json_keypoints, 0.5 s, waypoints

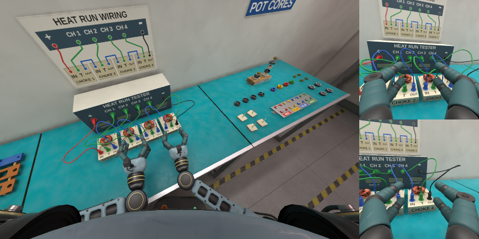R 432 31 112, 96 26 4, 26 -97 3, 60, tips 19 -38 131, 19 38 131, -19 38 131, -19 -38 131. L 361 197 155, 96 26 2, 26 -96 6, 59, tips 18 38 131, 19 -38 131, -19 -38 131, -19 38 131. Base. Head 0 53. Camera 126 1 629, 60 0 -80, 0 -100 0
{"right": {"points": [316.0, 0.0, 107.7, 421.3, 69.8, 111.3, 442.1, -7.1, 113.6], "thumb": [18.5, -38.0, 131.2], "index": [18.6, 37.9, 130.9], "middle": [-18.6, 37.8, 131.1], "ring": [-18.6, -38.0, 131.3]}, "left": {"points": [245.0, 165.4, 153.2, 371.2, 158.5, 157.8, 350.5, 235.1, 153.0], "thumb": [18.4, 37.9, 131.0], "index": [18.6, -37.7, 131.4], "middle": [-18.6, -37.5, 131.2], "ring": [-18.6, 37.7, 131.3]}, "base": [0.0, 0.0, 0.000], "head": [-0.001, 0.920]}

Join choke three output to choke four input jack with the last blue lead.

{"right": {"points": [316.0, -0.1, 108.2, 421.2, 70.1, 111.0, 442.2, -7.4, 113.8], "thumb": [18.5, -38.2, 131.2], "index": [18.6, 38.3, 131.0], "middle": [-18.6, 38.2, 131.1], "ring": [-18.6, -38.5, 131.1]}, "left": {"points": [190.9, 138.9, 153.1, 317.0, 131.9, 157.7, 296.2, 208.8, 152.8], "thumb": [18.4, 38.2, 131.1], "index": [18.6, -37.6, 131.1], "middle": [-18.6, -37.9, 131.2], "ring": [-18.6, 38.1, 131.3]}, "head": [-0.002, 0.919]}
